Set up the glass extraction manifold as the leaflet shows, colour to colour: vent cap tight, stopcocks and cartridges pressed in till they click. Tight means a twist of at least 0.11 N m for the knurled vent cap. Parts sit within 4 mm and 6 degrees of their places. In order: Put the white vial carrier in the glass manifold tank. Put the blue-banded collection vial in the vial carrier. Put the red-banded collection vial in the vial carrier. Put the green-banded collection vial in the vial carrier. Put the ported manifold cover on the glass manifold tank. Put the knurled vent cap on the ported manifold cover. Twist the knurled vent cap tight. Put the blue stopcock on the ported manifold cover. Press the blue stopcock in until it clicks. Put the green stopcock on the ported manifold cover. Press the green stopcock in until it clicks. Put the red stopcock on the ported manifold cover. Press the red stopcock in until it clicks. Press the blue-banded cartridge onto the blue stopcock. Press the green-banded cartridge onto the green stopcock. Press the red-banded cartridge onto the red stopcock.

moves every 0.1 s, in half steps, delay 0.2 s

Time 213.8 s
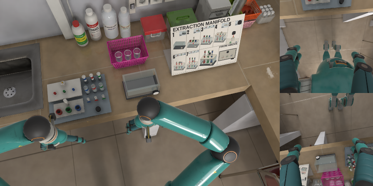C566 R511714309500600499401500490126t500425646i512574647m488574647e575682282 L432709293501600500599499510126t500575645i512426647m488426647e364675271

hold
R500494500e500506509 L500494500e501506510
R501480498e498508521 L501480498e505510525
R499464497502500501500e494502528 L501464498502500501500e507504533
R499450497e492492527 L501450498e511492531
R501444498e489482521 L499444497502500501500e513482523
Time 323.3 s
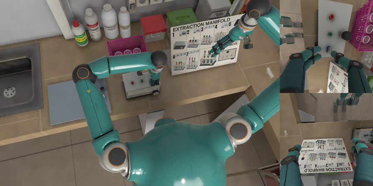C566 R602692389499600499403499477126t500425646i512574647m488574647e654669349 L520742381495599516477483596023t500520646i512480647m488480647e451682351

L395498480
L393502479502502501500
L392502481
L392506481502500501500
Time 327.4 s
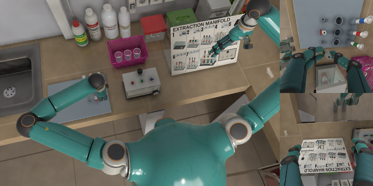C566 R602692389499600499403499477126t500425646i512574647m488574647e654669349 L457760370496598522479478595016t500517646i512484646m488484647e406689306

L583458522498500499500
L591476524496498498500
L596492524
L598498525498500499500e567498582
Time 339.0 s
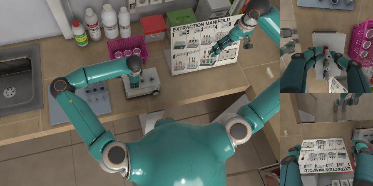C566 R602693389499600499403499477126t500425646i512574647m488574647e654669349 L497749380496599516484483597016t500517646i512483647m488484647e431687340

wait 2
L500504500500502500500
L500508500502504501500
L500510500
L500510500
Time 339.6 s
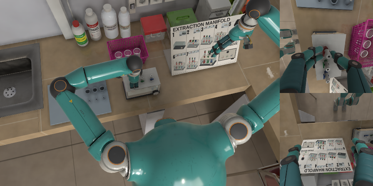C566 R602692389499600499403499477126t500425646i512574647m488574647e654669349 L497750380496599516484483597016t500517646i512483647m488484647e431687340

L500508500
hold
hold
hold
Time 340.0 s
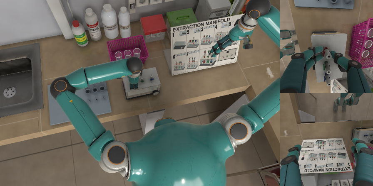C566 R602693389499600499403499477126t500425646i512574647m488574647e654669349 L497752380496598517486482597016t500517646i512483647m488484647e431688341

Lt500497499i500503499m500503499
Lt500501500i500501500m500501500
Lt500502500i500498500m500498500
Lt500502500i500497500m500497500
Lt500503500i500496500m500496500
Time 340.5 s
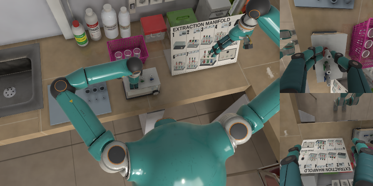C566 R602693389499600499403499477126t500425646i512574647m488574647e654669349 L497752380496598517486482597017t500518646i512483647m488484647e431688341

Lm500496500
Li500499500
hold
L500490500
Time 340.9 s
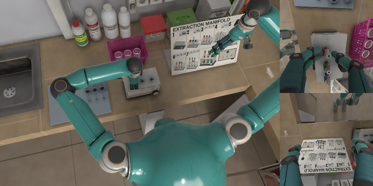C566 R602693389499600499403499477126t500425646i512574647m488574647e654669349 L497752380496598517486482597024t500521646i512479647m488480647e431688341

L500472500
L500464491
L503474477
L503492474
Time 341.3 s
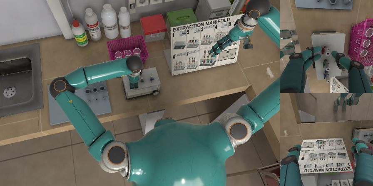C566 R602693389499600499403499477126t500425646i512574647m488574647e654669349 L497748380496598517486482597025t500522646i512479647m488479647e431687340

L502508483m500501500
L500518491
L501522494
L501524494e499506502
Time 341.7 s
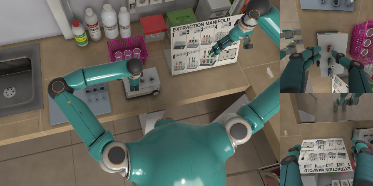C566 R602692389499600499403499477126t500425646i512574647m488574647e654669349 L497747376496598518486482597025t500522646i512479647m488479647e430686339

Le501504503
L499520497t500497500
Lt500496500
Lt500495500
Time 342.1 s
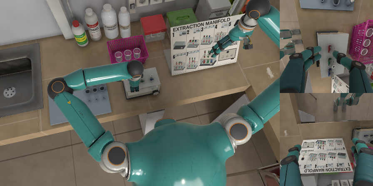C566 R602693388499600499403499477126t500425646i512574647m488574647e654669349 L498748375495598520485480597028t500525646i512479647m488480647e430685339

L498510499
L499496502t500495500
L495482504t500495499m500500499
L488470505496500500500
L467468510494500499500t500501500
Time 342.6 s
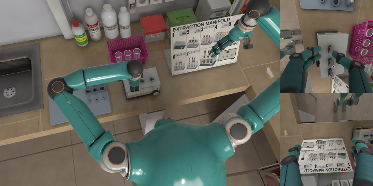C566 R602693389499600499403499477126t500425646i512574647m488574647e654669349 L497747376495598519485481597025t500522646i512479647m488480647e430685339

L440476518492498498500
L416488525492496498500t500503501
L404496530492496498500
L399498532492498498500t500501500
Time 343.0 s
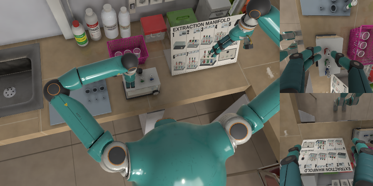C566 R602692388499600499403499477126t500425646i512574647m488574647e654669349 L490741378496599515485485598023t500520645i512479647m488480646e426683335

L399500532489498499500e470502463
L399500532489496499500
L399500532492496498500
L400506530492496498500
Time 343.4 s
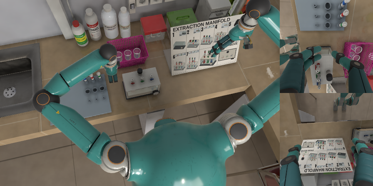C566 R602692389499600499403499477126t500425646i512574647m488574647e654669349 L469741384498600508483492598025t500522646i512479647m488480646e418685326

L400508530492496498500
L402520529491496500500
L407532529491496500500
L420552527492498498500
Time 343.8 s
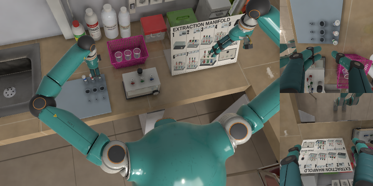C566 R602692389499600499403499477126t500425646i512574647m488574647e654669349 L447741391500600501480499598025t500522646i512479647m488480646e415687323

L437570520
L459576512497498501500
L481566506
L494544503
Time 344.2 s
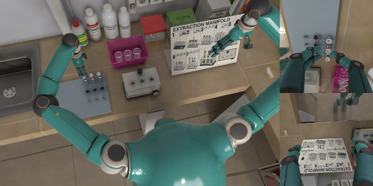C566 R602693389499600499403499477126t500425646i512574647m488574647e654669349 L430752396501600495478505597025t500522646i512479647m488480646e415693325

hold
hold
hold
hold
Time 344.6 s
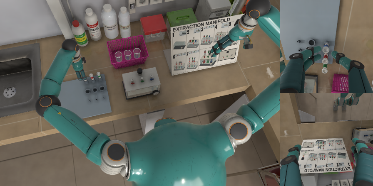C566 R602692389499600499403499477126t500425646i512574647m488574647e654669349 L427762397501600495477505597025t500522646i512479647m488480646e416697326

L500518500
L499534502
L499540502
L499534502
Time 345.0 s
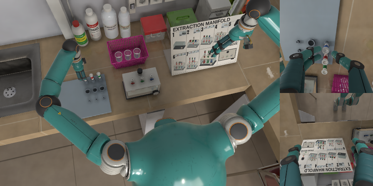C566 R602692389499600499403499477126t500425646i512574647m488574647e654669349 L427764397501600495477505597025t500522646i512479647m488480646e416698326

L500520500
L500506500
hold
Lt500496500i500505500m500503500
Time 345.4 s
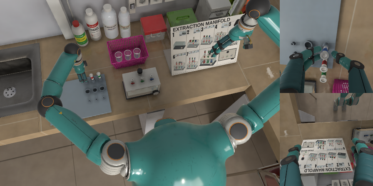C566 R602692389499600499403499477126t500425646i512574647m488574647e654669349 L427770397501600495477505597025t500522646i512479647m488480646e416701327

Lt500495500i500506500m500504500
Lt500495500m500504500
Lt500495500i500506500m500504500
Lt500495500i500506500m500504500
Lt500495500i500506500m500504500
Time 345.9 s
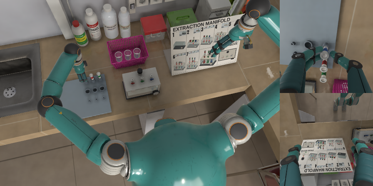C566 R602692389499600499403499477126t500425646i512574647m488574647e654669349 L427770397501600495477505597016t500517646i512484647m488483646e416701327

Lt500495500i500506500m500504500
Lt500497500i500506500m500504500
Lt500498499i500503499m500501500
Lt500493497i500505497m500505498
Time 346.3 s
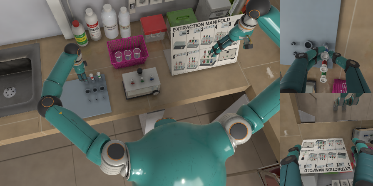C566 R602692389499600499403499477126t500425646i512574647m488574647e654669349 L427770397501600495477505597006t500512646i512490647m488487647e416701327

Lt500488494i500508495m500508496
Lt500487494i500509496m500509496
Lt500487494m500510496
Lt500488495m500511496
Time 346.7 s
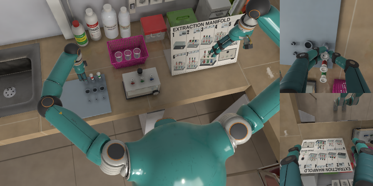C566 R602693389499600499403499477126t500425646i512574647m488574647e654669349 L427770397501600495477505597003t500511645i512493646m488488646e416701327

hold
hold
L500476500t500492497i500503499m500508497e502482501
L500450500
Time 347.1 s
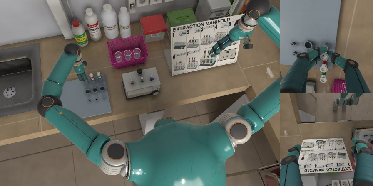C566 R602693389499600499403499477126t500425646i512574647m488574647e654669349 L427770397501600495477505597001t500509645i512494646m488488646e416701327

L502422501
L504410497
L510400499
L519400499
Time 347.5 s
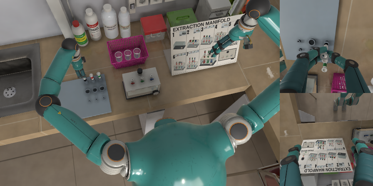C566 R602693389499600499403499477126t500425646i512574647m488574647e654668349 L427758397501600495477505597002t500510645i512494646m488487646e416696326

L531404496
L546410495
L566426495
L582444492
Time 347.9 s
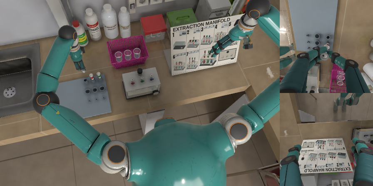C566 R602693389499600499403499477126t500425646i512574647m488574647e654668349 L432737397501600495477505597002t500510645i512494646m488487646e417687326

L593466491
L600484492e524484522
L602496491e529486527
L603498490
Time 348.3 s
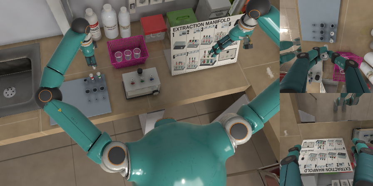C566 R602693389499600499403499477126t500425646i512574647m488574647e654668349 L450726395500600495477505597002t500510645i512494646m488487646e421682329

L603498490
L603502490498500499500
L602500491t500492496i500502499m500509496
L602500491
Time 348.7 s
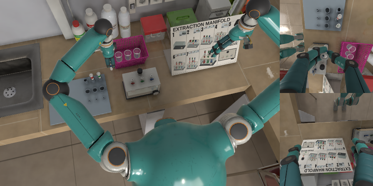C566 R602693389499600499403499477126t500425646i512574647m488574647e654668349 L473726393500600494477505597002t500510645i512494646m488487646e428680335

L602500491
L602500491
L602502491
L602502491
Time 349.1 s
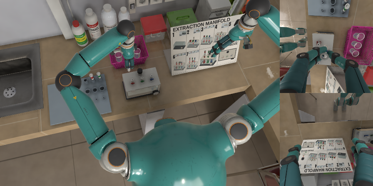C566 R602693389499600499403499477126t500425646i512574647m488574647e654668349 L495726391500600494477506597002t500510645i512494646m488487646e439679343

L596504490e565490526
L584508491
L557514495
L530518498
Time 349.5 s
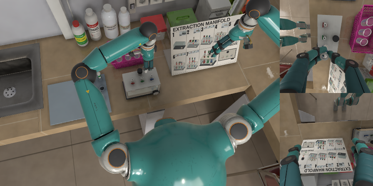C566 R602693389499600499403499477126t500425646i512574647m488574647e654668349 L516726389500600494477506597002t500510645i512494646m488487646e453677350

L509514500
L503506499
hold
hold
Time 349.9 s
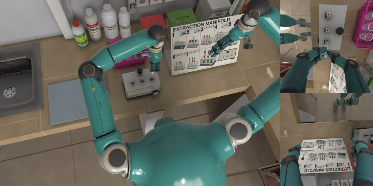C566 R602693389499600499403499477126t500425646i512574647m488574647e654668349 L522729389501600494477506597002t500510645i512494646m488487646e459678353

L496512500503500495500
L491524500505500491500
L491520500
hold
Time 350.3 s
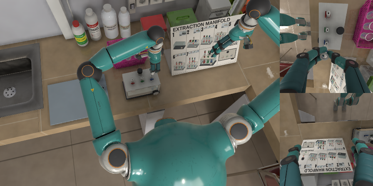C566 R602693389499600499403499477126t500425646i512574647m488574647e654668349 L522731388503600495477506597002t500510645i512494646m488487646e457679352

hold
hold
L498504499498500499500
L498510499
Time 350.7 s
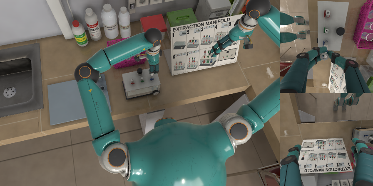C566 R602693389499600499403499477126t500425646i512574647m488574647e654668349 L521733388505600496477505597002t500510645i512494646m488487646e455680352

L500516500
L500520500
L500526500t500491496i500502500m500511496
L498530499t500490496i500503499m500512495
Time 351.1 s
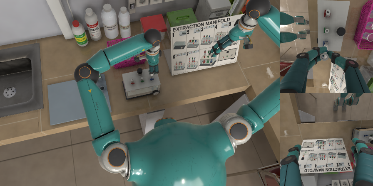C566 R602692388499600499403499477126t500425646i512574647m488574647e654668349 L521734388505600495477506597001t500509645i512494646m488487646e454681352

L498528499t500490496i500504499m500514495
L497518501m500513495
Lm500512496
hold
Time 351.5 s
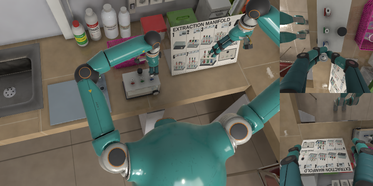C566 R602693389499600499403499477126t500425646i512574647m488574647e654669349 L521737388506600495477506597000t500508644i512495646m488487646e454683352

Lt500488495i500505498m500515494
L497518501t500485493i500507497m500518493
L497520501i500508497m500518492
L498520499
Lt500484492i500511494m500515495
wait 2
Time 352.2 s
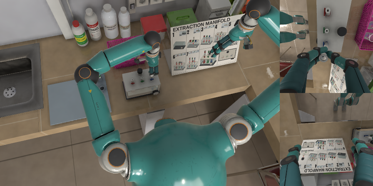C566 R602692388499600499403499477126t500425646i512574647m488574647e654668349 L521737388506600496477506597000t500508644i512496645m488488645e454683352

L497512501
L498504499t500489495i500507497m500512496
L498502499t500496499i500502499m500504499
Lt500501500i500499500m500499500
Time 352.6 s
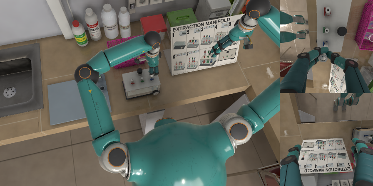C566 R602693388499600499403499477126t500425646i512574647m488574647e654669349 L521737388506600495477506597000t500507643i512498644m488487646e454683352

Lt500502500i500498500m500498500
Lt500503500i500497500m500498500
Lt500504500i500495500m500497500
Lt500510501i500484502m500493500
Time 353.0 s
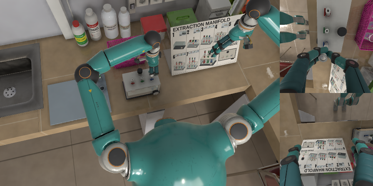C566 R602692389499600499403499477126t500425646i512574647m488574647e654669349 L521737388505600495477506597001t500509644i512497644m488484646e454683352

Li500481502m500492500
Lt500507501i500482502m500495500
Li500494501m500501500
L500498500i500500501m500504500
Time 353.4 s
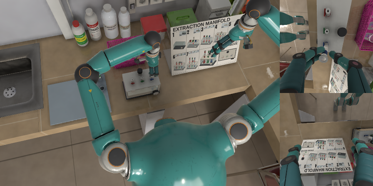C566 R602692389499600499403499477126t500425646i512574647m488574647e654668349 L521737388505600495477506597019t500517645i512485645m488478646e454683352

L500476500i500503500
L497454501t500501500m500502500
L490448501
L478456504i500501500
